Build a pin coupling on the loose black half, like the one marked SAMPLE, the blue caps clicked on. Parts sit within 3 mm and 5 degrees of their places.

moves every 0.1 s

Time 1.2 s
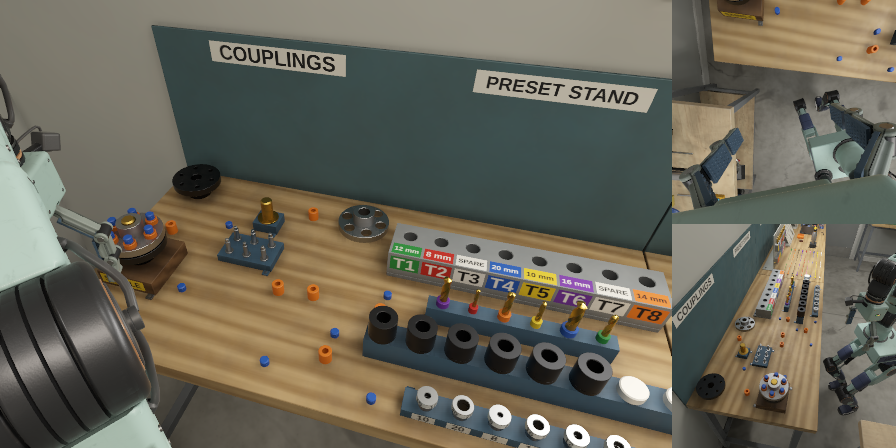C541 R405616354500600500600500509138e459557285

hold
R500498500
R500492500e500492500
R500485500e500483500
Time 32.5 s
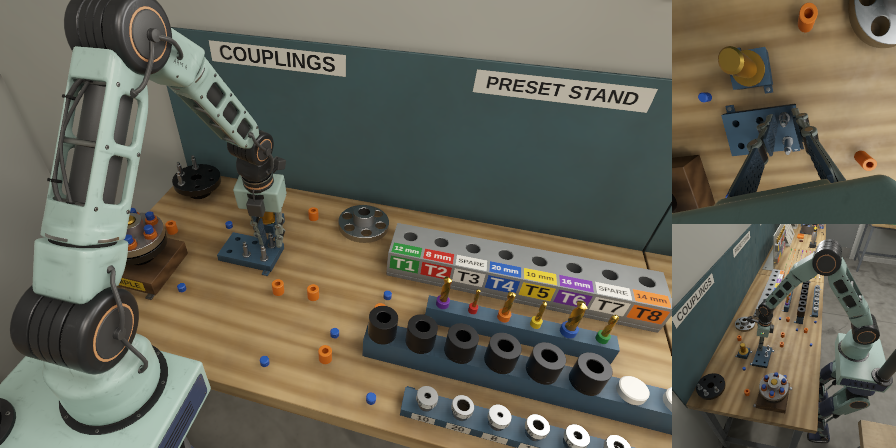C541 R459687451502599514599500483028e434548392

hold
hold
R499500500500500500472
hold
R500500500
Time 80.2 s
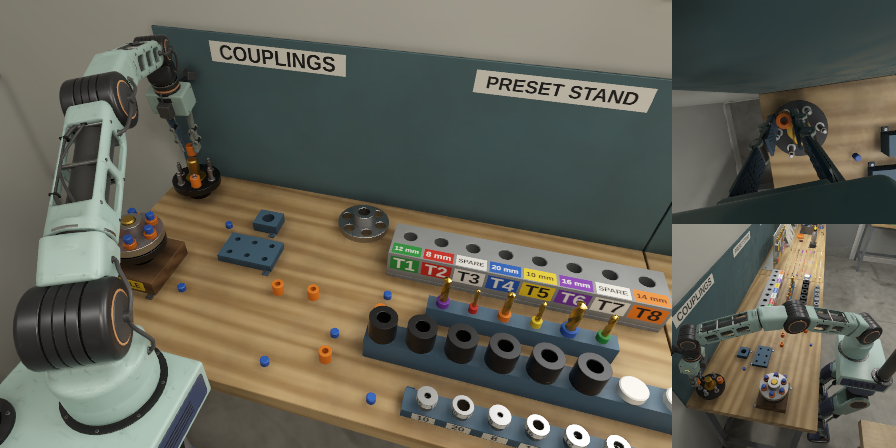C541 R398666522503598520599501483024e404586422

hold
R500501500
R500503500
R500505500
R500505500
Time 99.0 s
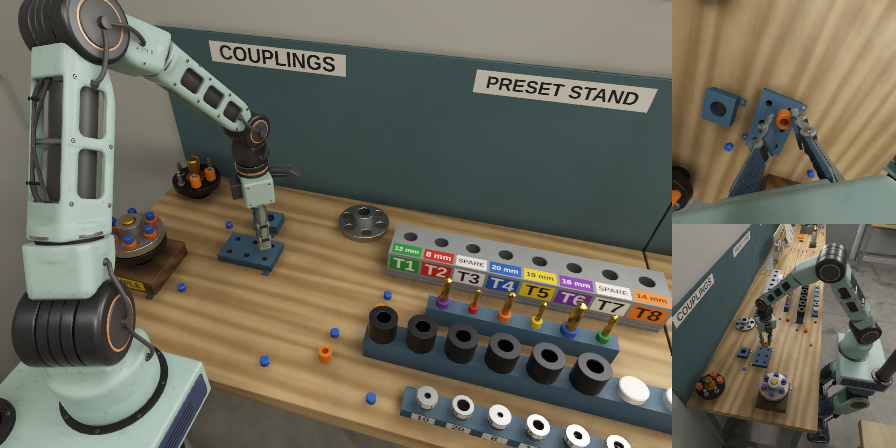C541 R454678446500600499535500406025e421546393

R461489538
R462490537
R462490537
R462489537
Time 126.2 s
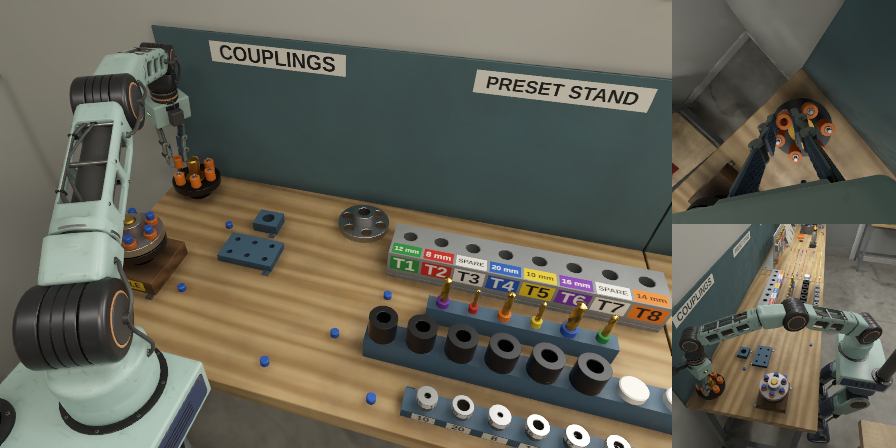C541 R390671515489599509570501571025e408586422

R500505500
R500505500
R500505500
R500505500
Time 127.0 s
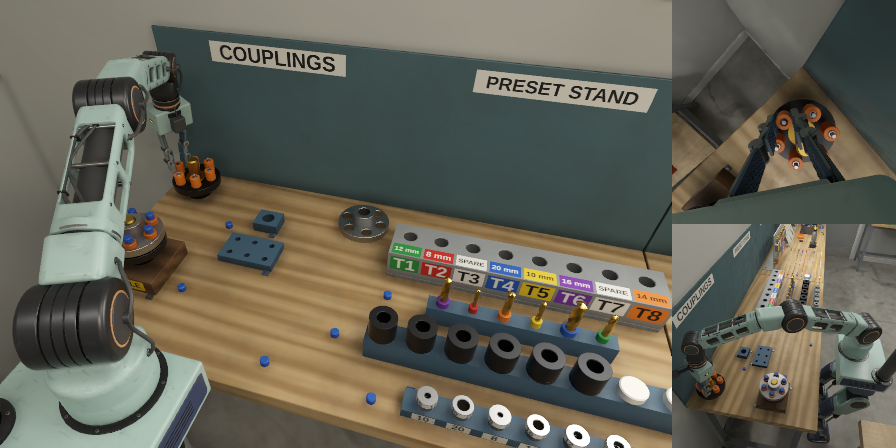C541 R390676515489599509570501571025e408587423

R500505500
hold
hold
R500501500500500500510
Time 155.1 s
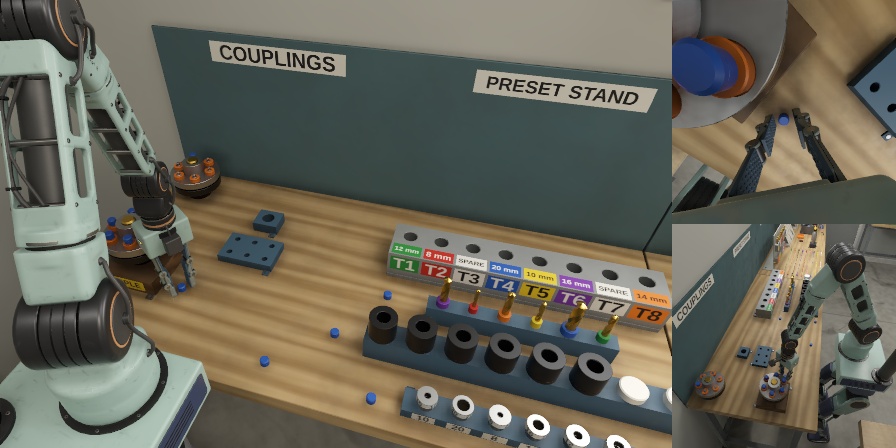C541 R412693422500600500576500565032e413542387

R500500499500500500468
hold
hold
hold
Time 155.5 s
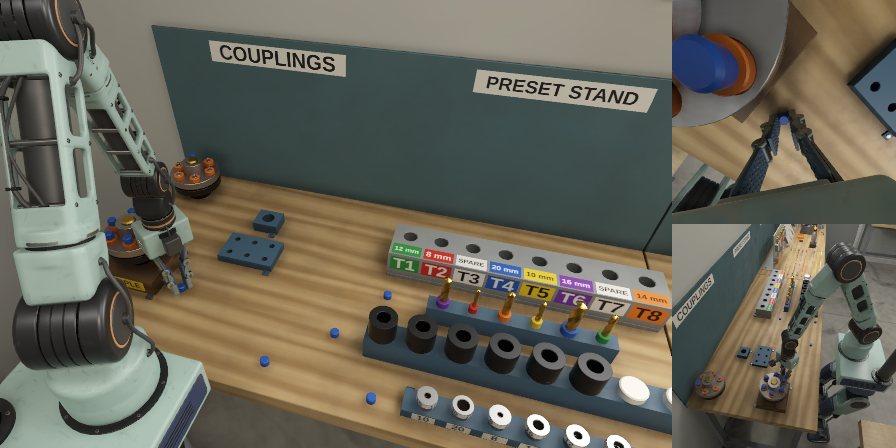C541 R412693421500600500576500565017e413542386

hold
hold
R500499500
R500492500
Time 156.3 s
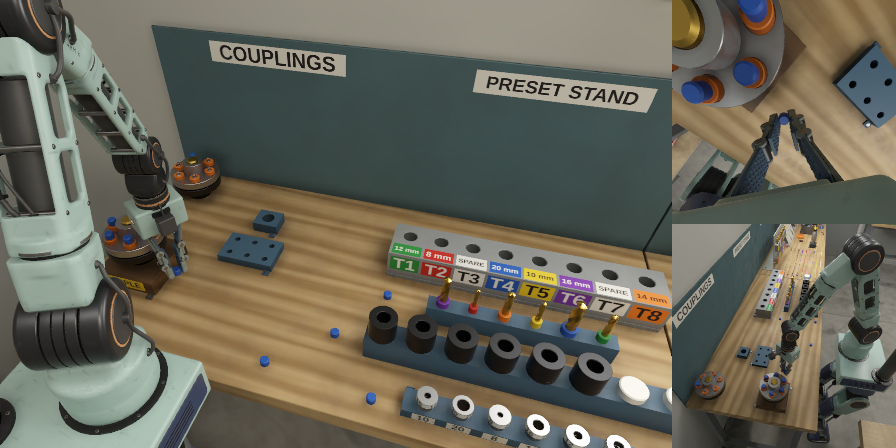C541 R412680422500600500577500564016e414536375

R498455521499503500500
R497460533499503500500
R497469541500503500500
R496478549500503500500
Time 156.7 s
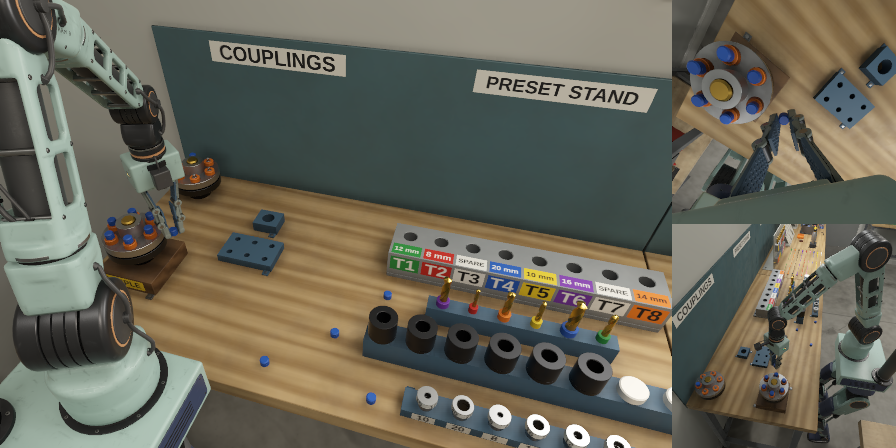C541 R410662438500600499580501560016e414534370

R495485551500503500500
R495492552
R495496553501502500500
R496500554501503500500
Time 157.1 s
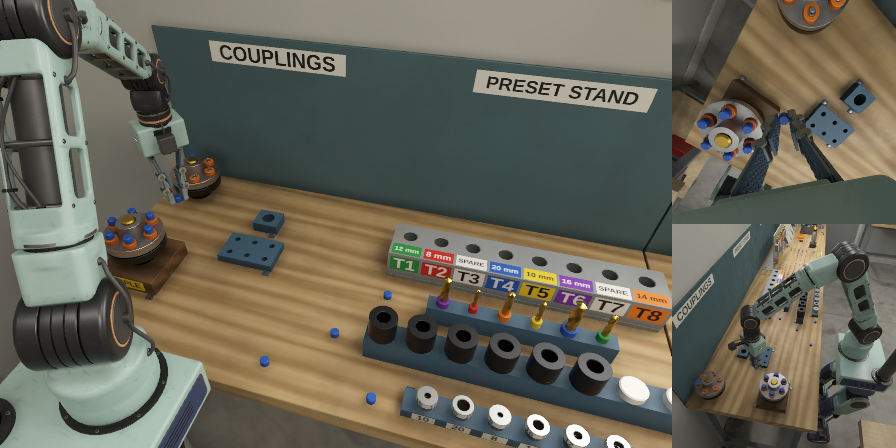C541 R408658458500600499582501558016e412541385

R496503553501503500500
R496506553501503500500e492530537
R495508553502503500500
R495511550502503500500
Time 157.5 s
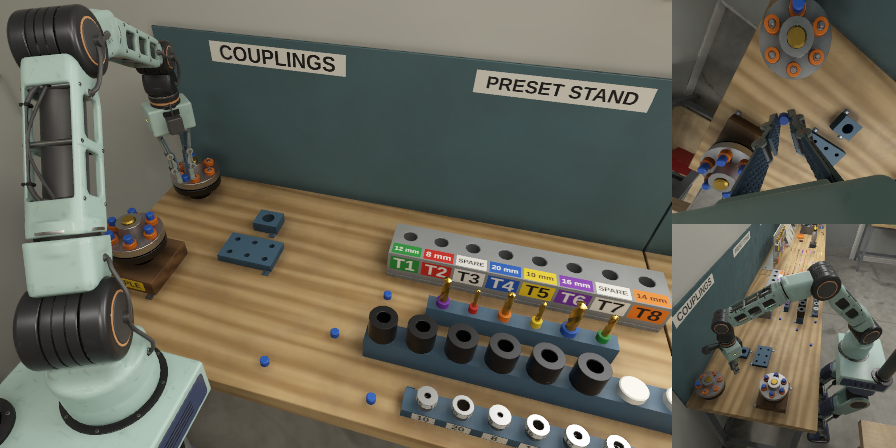C541 R405661484500600499584501554016e409554402

R496512546501503500500
R497513538501502500500
R498512529
R499510519502501500500
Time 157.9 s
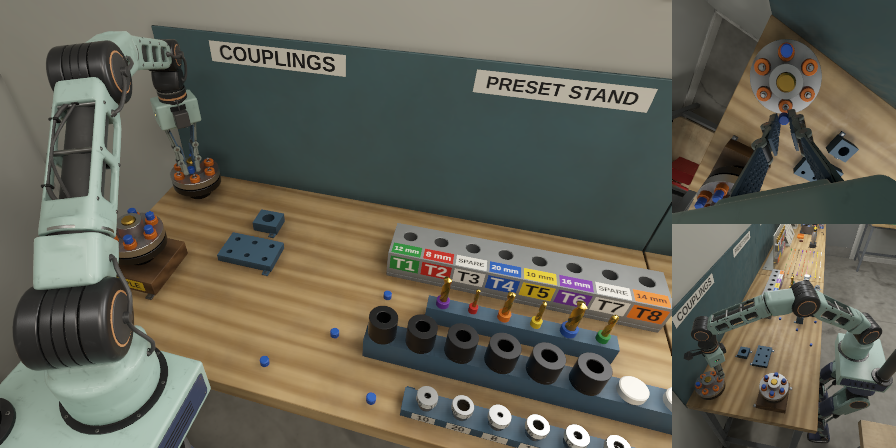C541 R404667499500600499586501551016e409571415

R499508510
R499504504
hold
R500500500
hold
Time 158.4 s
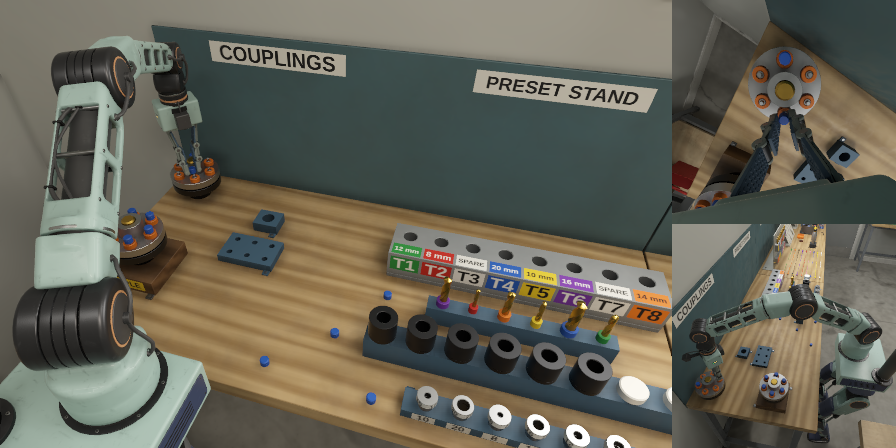C541 R404668501500600500586500551016e408573416

hold
R501502500
R501503500
R500504500
R500504500
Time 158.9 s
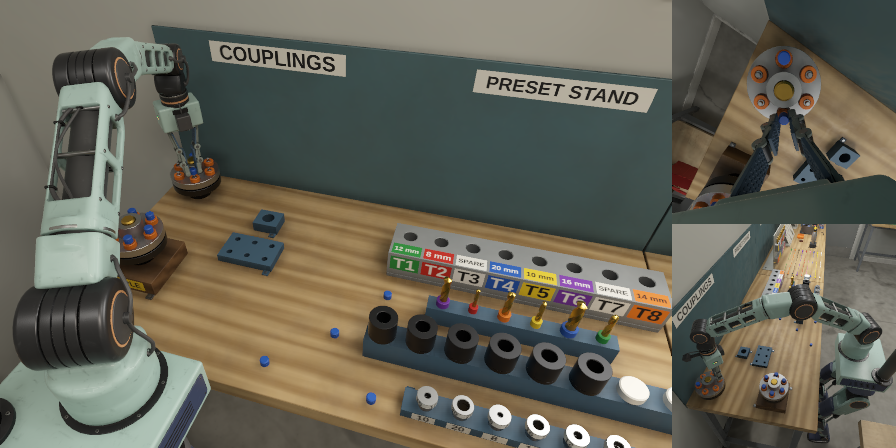C541 R404669501500600500586500551016e409574417

R500505500
R500505500
hold
hold
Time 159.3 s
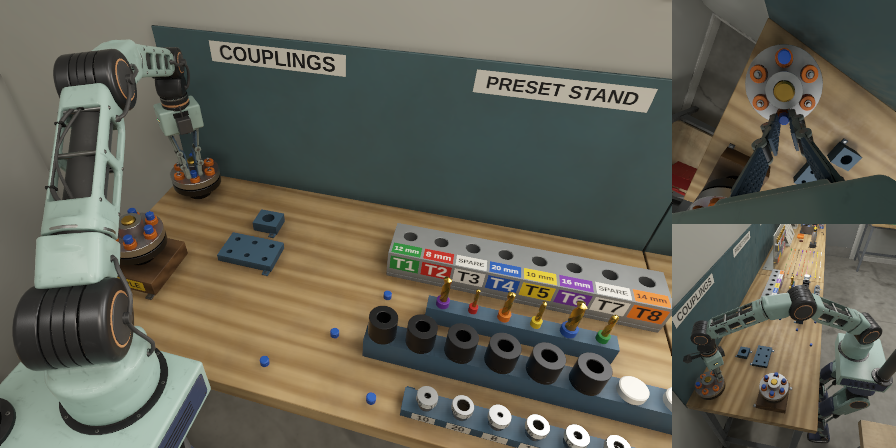C541 R404671501500600500586500551016e409574417

hold
hold
hold
R500501500
R500503500
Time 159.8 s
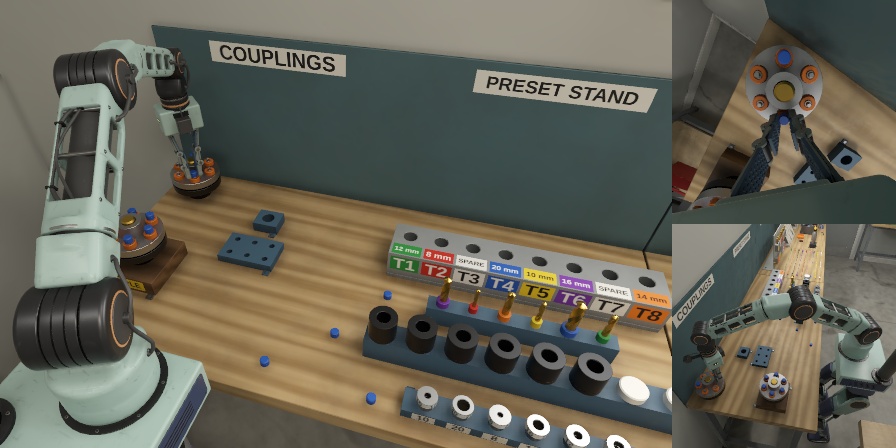C541 R404671501500600500586500551016e409574417

R500505500
R500506500
R500509500
R500511500
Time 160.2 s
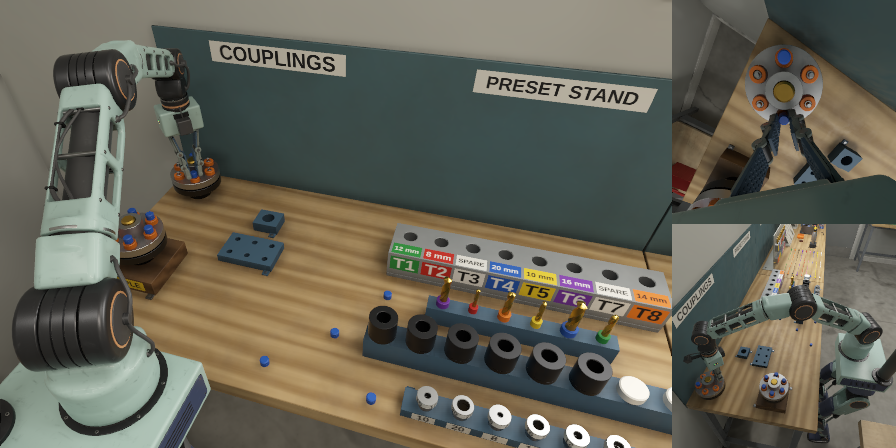C541 R404672501500600500586500551016e409575417

R500513500
R499515501
R499517501
R499519501
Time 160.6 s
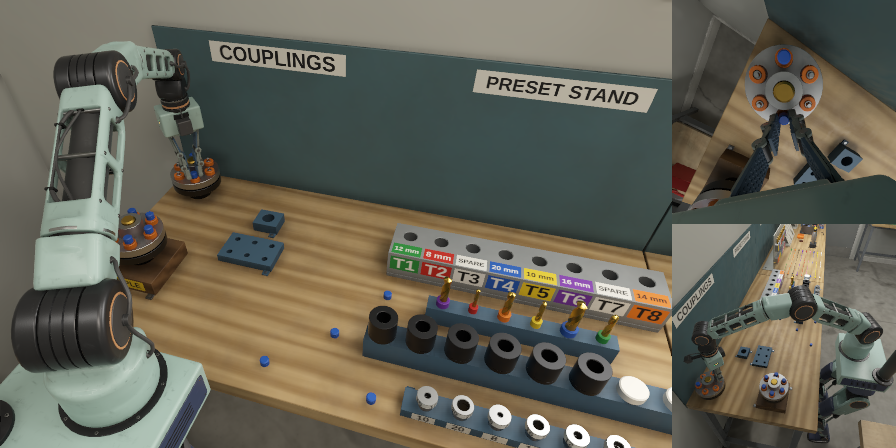C541 R404672501500600501586500551016e409575417

R500502502
R500502501
hold
hold
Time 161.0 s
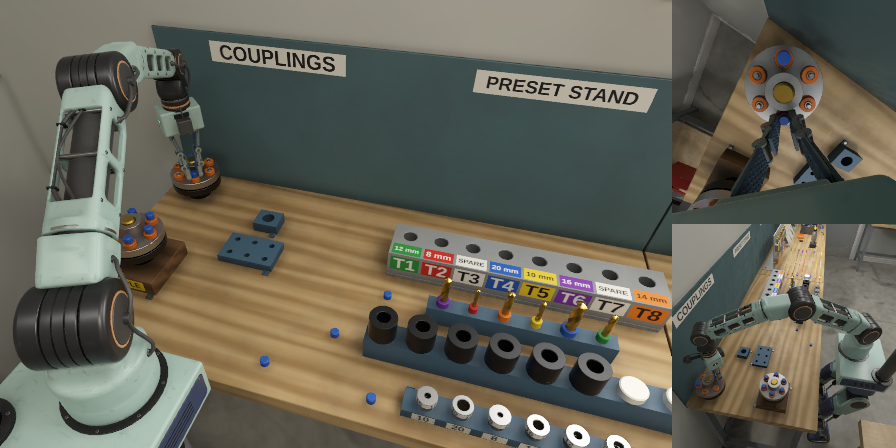C541 R404672501500600500586500551016e409575417

hold
hold
R500500500
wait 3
R500500500500500500510
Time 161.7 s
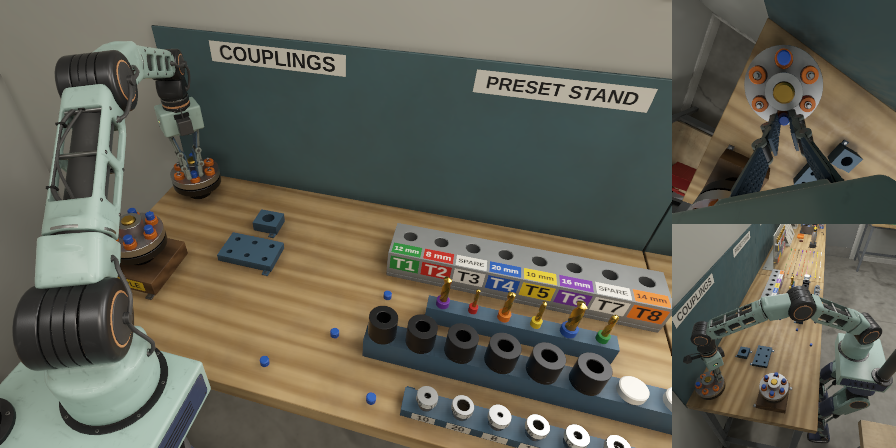C541 R404672501500600500586500551016e409575417

R500500500500500500509
hold
hold
hold
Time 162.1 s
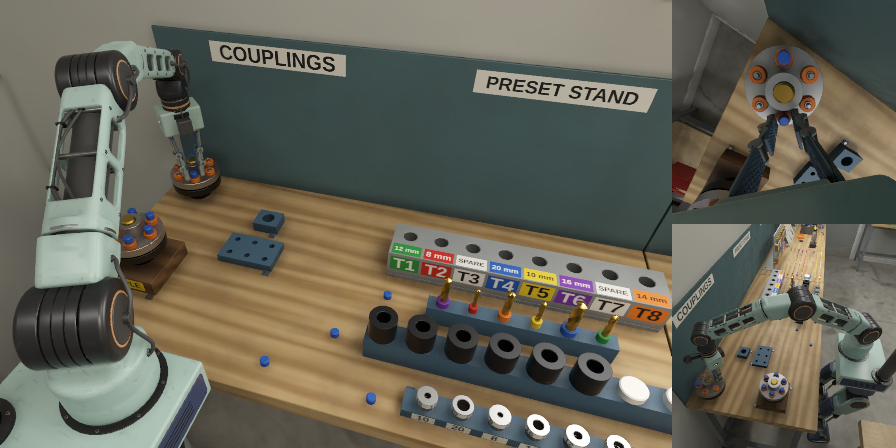C541 R404672501500600500586500551026e409575417

R500493500
R501486497
R507483484500503500500
R514486470499508500500
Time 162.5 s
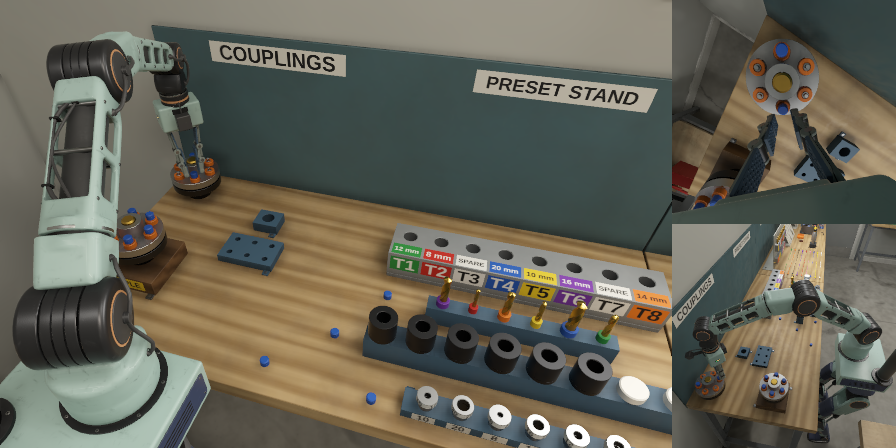C541 R406667496500600500588500548026e409570414

R519491460498512499500
R520497455497514499506
R520501454497516499500
R522502454497516499500
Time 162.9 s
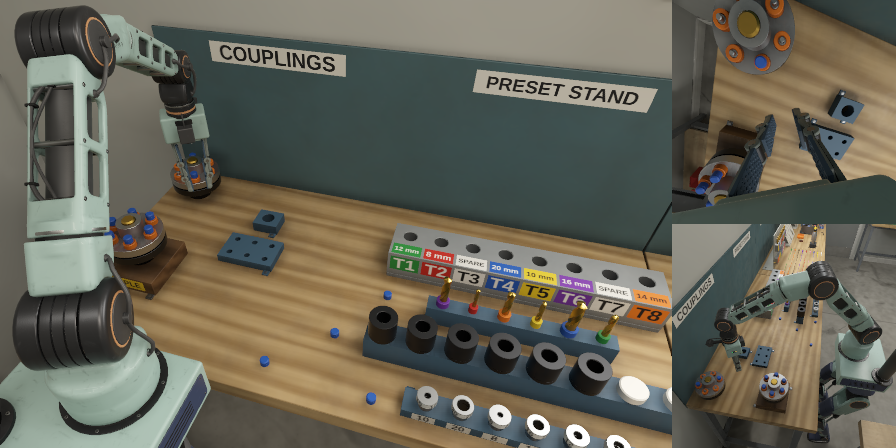C541 R415665477501600497596500527032e411555403

R522504453497516500500
R522505453497516500500
R521506454497516500500
R521506454497515499500
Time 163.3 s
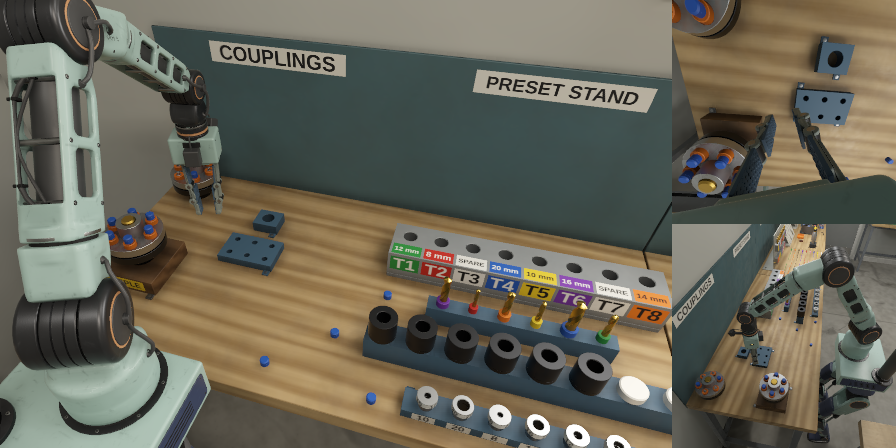C541 R424667459500600494600501506032e414546392

R522507454497515500500
R522507453497516500500
R522508454497516500500
R521508455497516500500
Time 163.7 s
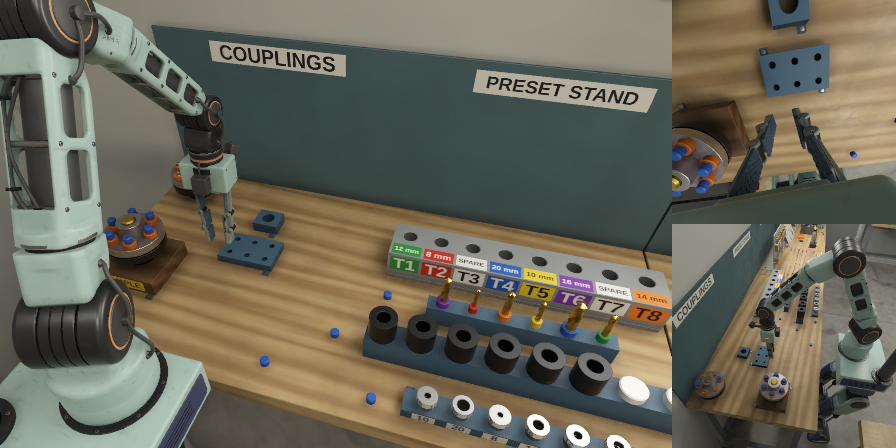C541 R435671436497600491598501479032e417540383

R522508455497516501500
R522509454497515501500
R522510454497515501500
R521510454497516501500
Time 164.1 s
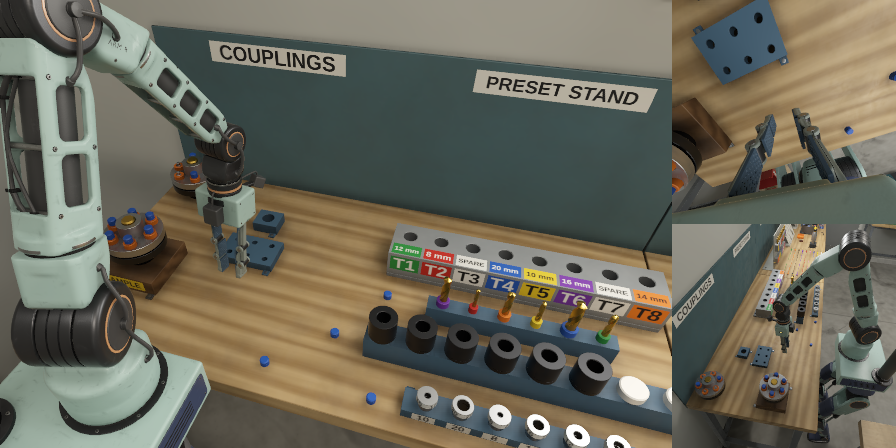C541 R445675416493599488590501456032e422537377

R521510454497516501500
R522511454497516501500
R522512454497515501500
R522512455498515501500e513502500
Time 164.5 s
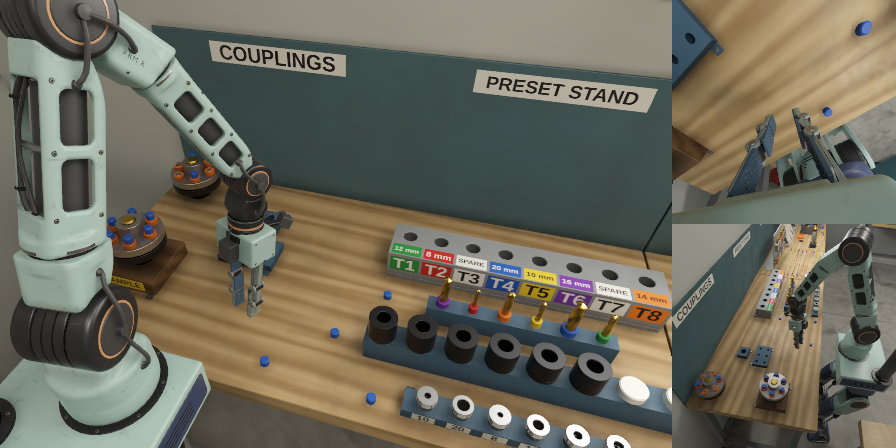C541 R454679398488598487578501438032e428536374

R520512458498516501500e514503502
R518512461498515501500
R516511467498513501500
R512510473498510501500
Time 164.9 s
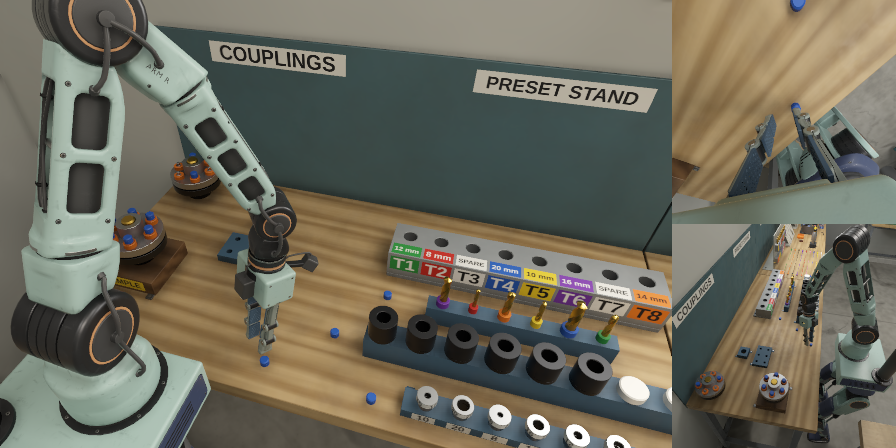C541 R462685379483598488561501420032e436537375

R508509482498506500500
R505507490
R502504496
hold
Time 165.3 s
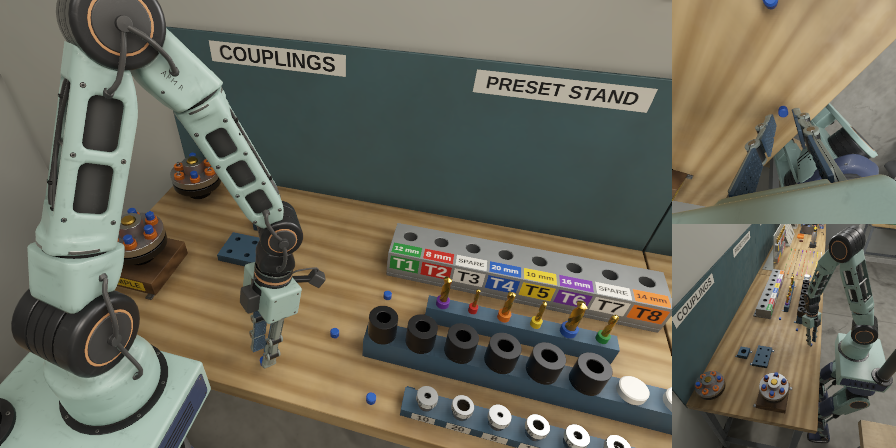C541 R464687375482598488558500418032e440539376

hold
R500504500
R501509500
R501511500
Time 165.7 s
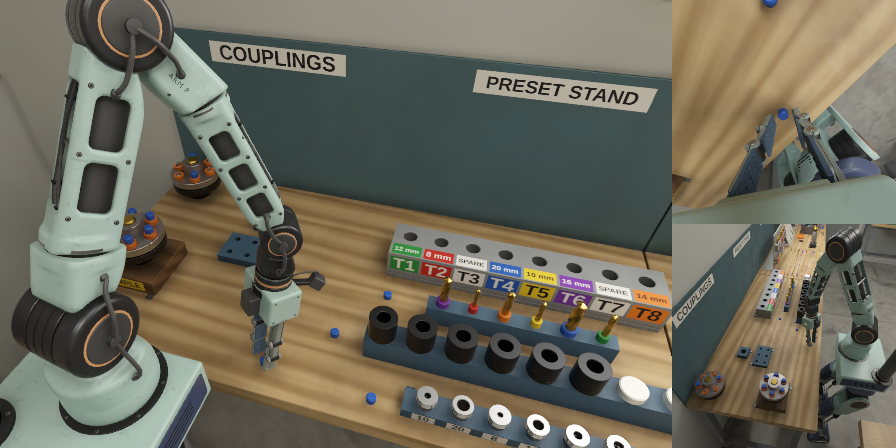C541 R464690375483598487558500419032e442540378

R500510501
R500506500
R500502500
R500501500501500500500
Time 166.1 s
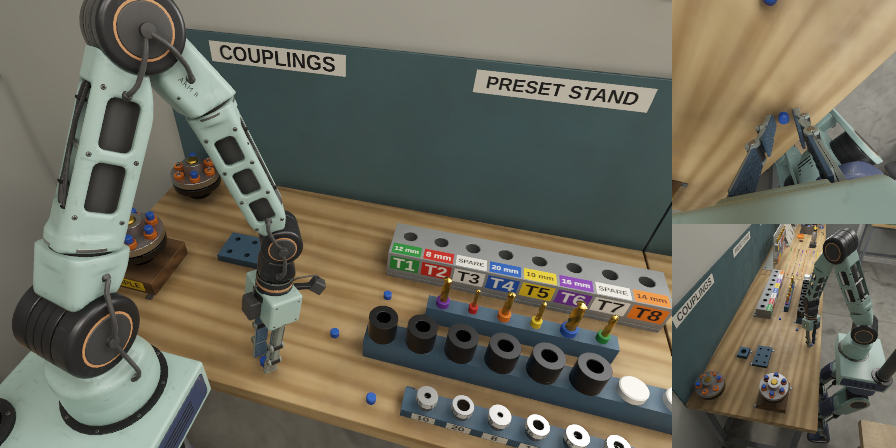C541 R464692375483598488558500419032e444542380

hold
hold
R500500500500500500468
hold
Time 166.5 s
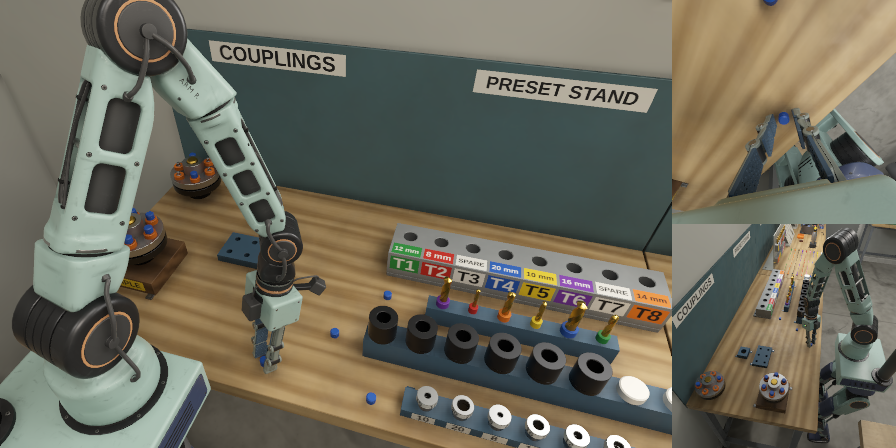C541 R464692375483598488558500419031e444542379

hold
hold
hold
hold
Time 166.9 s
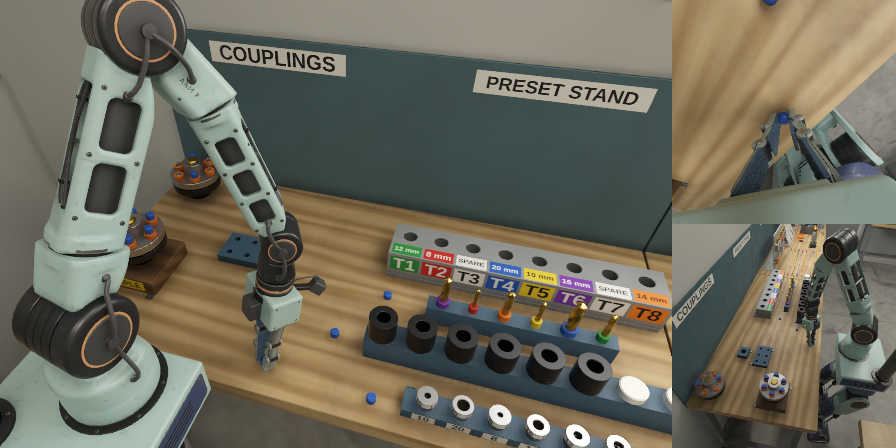C541 R465692375483598488558500419017e444542379

R499499501
R498496506
R495492513
R491489524500502500500
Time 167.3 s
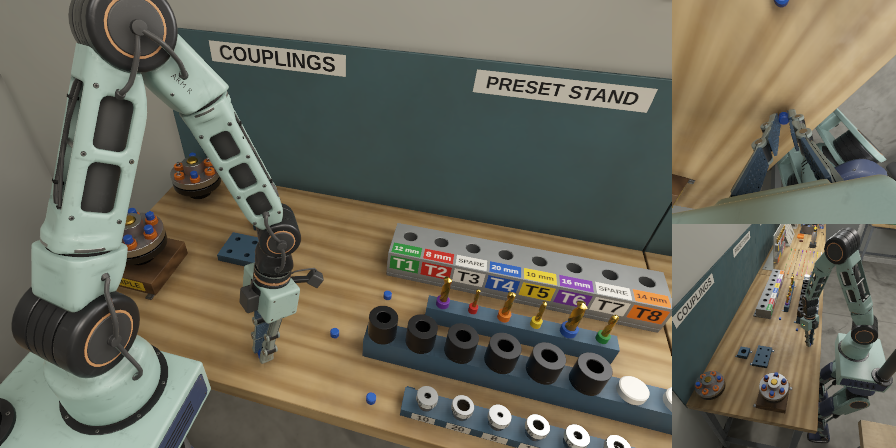C541 R463690379483598488558500418016e442541379

R487488535500504500500
R484488542500506500500
R483487546500508500500
R482488547500509501500
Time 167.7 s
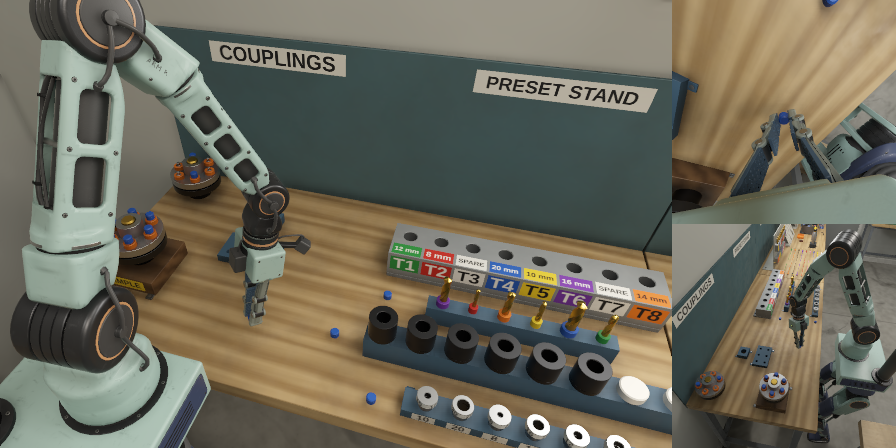C541 R456684398482598489549499413016e432540381

R482489547501509501500
R483490547501508501500
R482489548501508500500
R482490547501509500500
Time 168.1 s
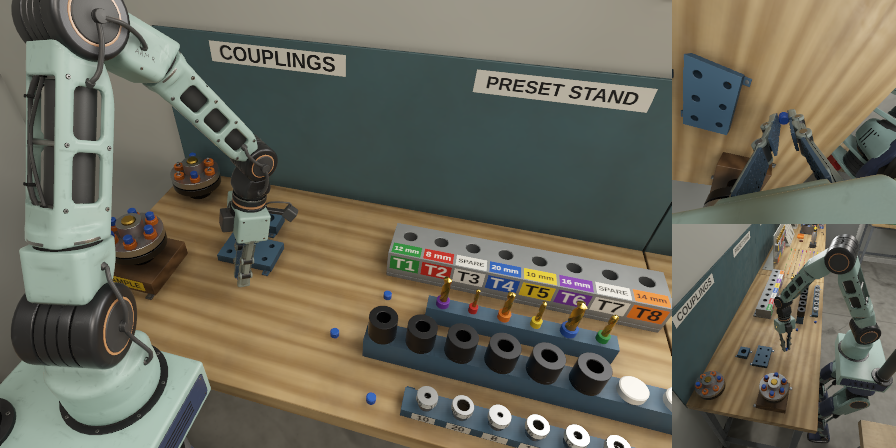C541 R448680419481598491537499407016e425541385

R482491547501509500500
R483491548501508501500
R483491547500508501500
R482491547501508500500
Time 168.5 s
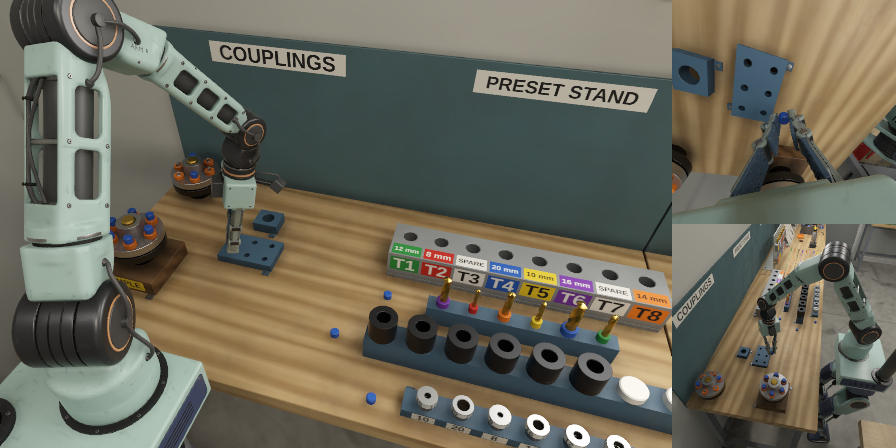C541 R440676440479598494525499403016e420545391

R482491547501508500500e486512516
R482492548501509500500
R482492549501509500500
R483492548501508500500
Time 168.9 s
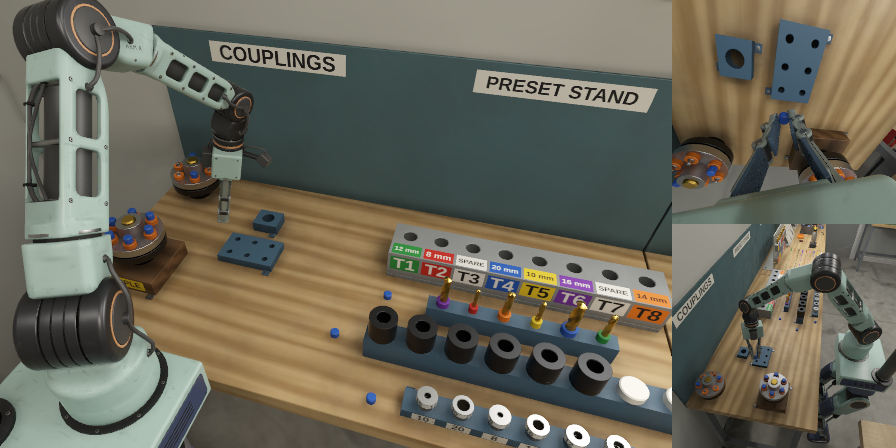C541 R431672461479598497512499401016e415551399

R483492547501508500500
R482493548501509500500
R482494548501509500500
R482494548501508501500
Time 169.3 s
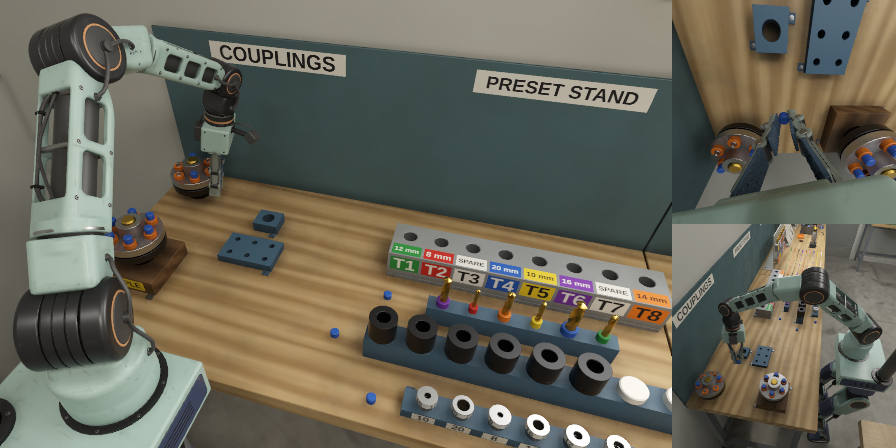C541 R423669482479598499500499400016e411560407

R482494548501508501500
R484495546501509500500
R485496542501508500500
R487498536501507500500
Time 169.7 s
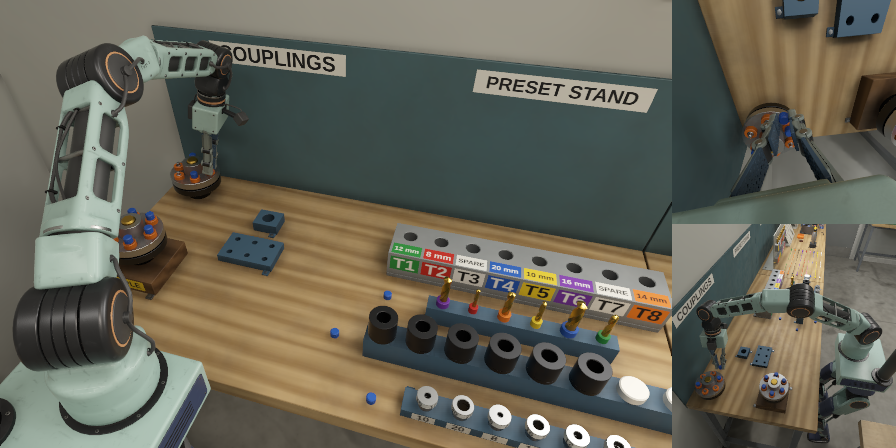C541 R416667501479598501488499401016e410574417

R490500528501506500500
R493501519
R496502511
R499502505501500501500
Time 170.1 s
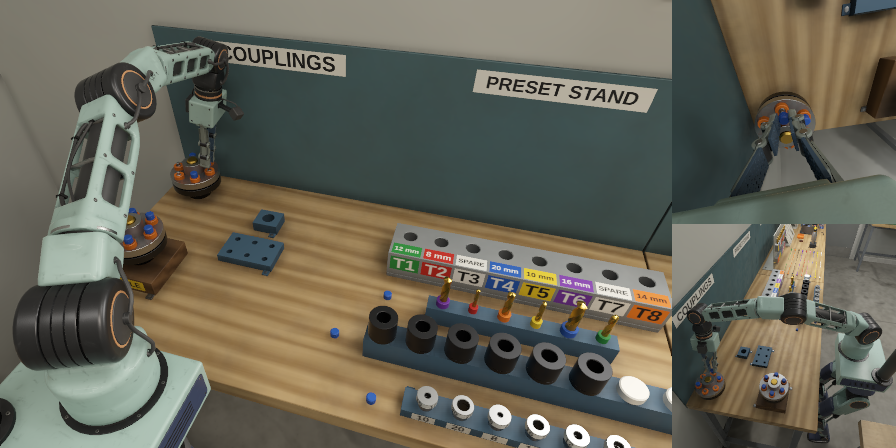C541 R413667509479598503483499401016e412583421

R500501502
hold
hold
R500501500
R501503500
